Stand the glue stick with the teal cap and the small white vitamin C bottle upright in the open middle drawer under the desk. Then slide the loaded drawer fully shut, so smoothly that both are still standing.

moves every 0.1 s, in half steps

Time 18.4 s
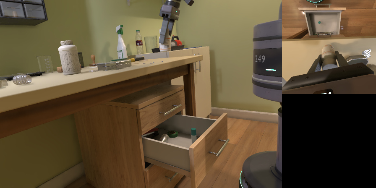C512 R531493477472595516453500412050e599373441

R575520428497492496500
R572534430498492498500
R561554437498492498500
R550572443500490498500
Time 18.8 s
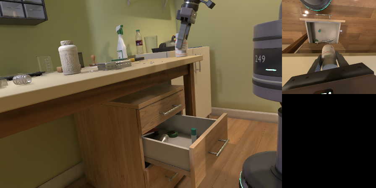C512 R545502462471595513459500409050e604369436

R534588456500492498500
R522596467500494498500
R508602478
R500604488500498500500
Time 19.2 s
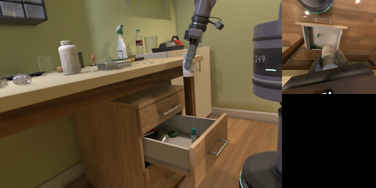C512 R549524456472595512462501407050e589379440

R493604493
R491604496498498502500
R489604498
R488606500500498500500
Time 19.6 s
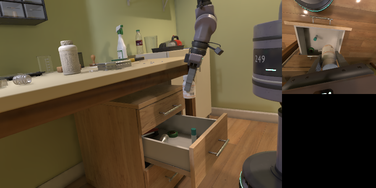C512 R547547455471595511464500407050e571400446

R488606500
R488604500
R486604503
R485604505
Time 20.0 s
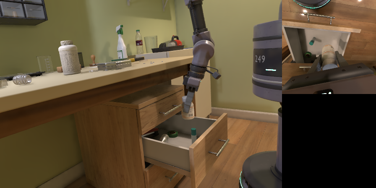C512 R544571456472595511464500407050e561423449

R483604507
R481604508
R482602510
R482602510
